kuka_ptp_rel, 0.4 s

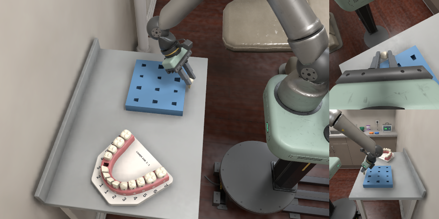R joints 34 42 34 104 -9 75 28, 425 -26 77, -55 23 -80, 40 92 -1, 21. Torso joints 540. Base. Camera 428 694 904, 7 -57 -82, -99 -13 0

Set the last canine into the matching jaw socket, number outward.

PTP_REL {A1 -2.81, A2 -2.10, A3 2.25, A4 -3.45, A5 5.37, A6 0.66, A7 9.46}
GRIP(18.0)
